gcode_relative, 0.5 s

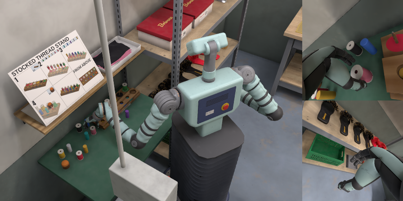R 223 -299 9, 0 0 -100, 100 1 0, 55, tips 13 5 105, 18 73 105, 3 73 106. L 370 581 58, 0 -1 -100, -43 -90 1, 52, tips 13 -7 105, 18 -71 106, 4 -71 105. Base. Camera -938 770 1544, 64 -30 -71, -44 -90 -2

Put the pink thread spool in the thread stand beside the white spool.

T1 G91 G1 X0.0 Y0.0 Z0.0 A0.0 B0.0 C0.0 S55.8
T2 G91 G1 X0.0 Y-0.1 Z-15.3 A0.0 B0.0 C0.0 S52.3
